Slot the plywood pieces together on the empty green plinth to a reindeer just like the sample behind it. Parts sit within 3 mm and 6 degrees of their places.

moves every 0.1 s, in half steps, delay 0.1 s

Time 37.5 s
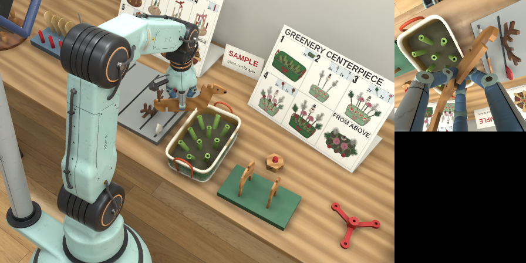C551 R494746471499600499499501600001t500488646i505504646m495504645e454642407

R590500421496536499500
R592502419498536500500
R594504417498536498500
R595506415498534498500
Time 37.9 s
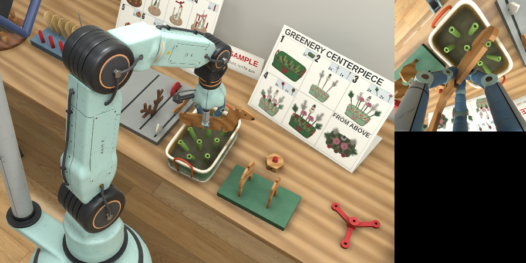C551 R514746454499600498525502597001t500488646i505504646m495504645e456642405

R596506416496532497500
R596508416496530499500
R596512416498530500500
R589514423498524498500
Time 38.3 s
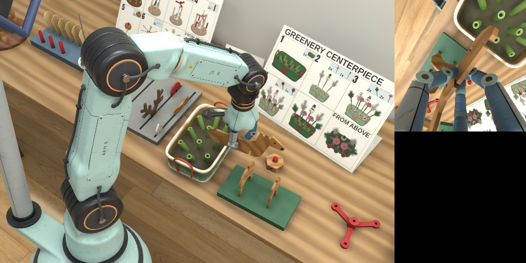C551 R534748435498600498547503588001t500488646i505504646m495504645e465644406

R575516432498514498500
R558516448498506498500
R538514468
R519510485
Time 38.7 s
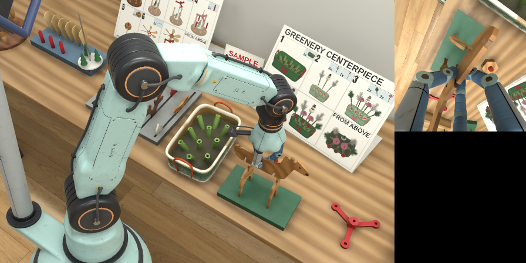C551 R547751424498600498553503585001t500488646i505504646m495504645e474647405

hold
R500502498
hold
hold
R500502500
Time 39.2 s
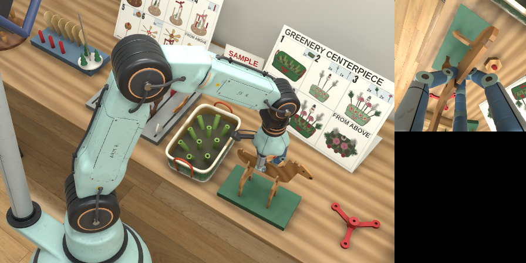C551 R548752423499600497553503585001t500488646i505504646m495504645e474648405

R500504500498500498500
R500506500
R500508500498502498500
R500510500
